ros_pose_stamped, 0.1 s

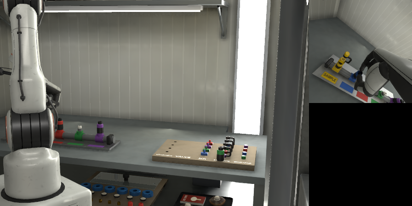R 358 488 91, 0 0 -100, 87 49 0, 7, tips 24 46 155, 25 84 157, 9 64 89, -15 61 80, -31 60 72. Base. Camera -445 -993 472, 69 70 -19, 71 -70 1
pose: {position: {x: 0.3579, y: 0.4884, z: 0.0911}, orientation: {x: 0.503, y: 0.864, z: -0.001, w: 0.001}}
gripper: {position: 0.0069}
thumb: {thumb_x: 0.0245, thumb_y: 0.0458, thumb_z: 0.1550}
index: {index_x: 0.0253, index_y: 0.0841, index_z: 0.1570}
middle: {middle_x: 0.0092, middle_y: 0.0640, middle_z: 0.0891}
ring: {ring_x: -0.0147, ring_y: 0.0614, ring_z: 0.0796}
little: {little_x: -0.0312, little_y: 0.0595, little_z: 0.0721}
base: {forward: 0.0000, left: 0.0000, turn_left: 0.000}

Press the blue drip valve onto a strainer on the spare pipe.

pose: {position: {x: 0.3572, y: 0.4886, z: 0.0874}, orientation: {x: 0.503, y: 0.864, z: -0.002, w: 0.002}}
gripper: {position: 0.0000}
thumb: {thumb_x: 0.0260, thumb_y: 0.0585, thumb_z: 0.1497}
index: {index_x: 0.0276, index_y: 0.0720, index_z: 0.1507}
middle: {middle_x: 0.0092, middle_y: 0.0640, middle_z: 0.0901}
ring: {ring_x: -0.0147, ring_y: 0.0611, ring_z: 0.0796}
little: {little_x: -0.0304, little_y: 0.0591, little_z: 0.0725}
base: {forward: -0.0001, left: 0.0001, turn_left: 0.000}
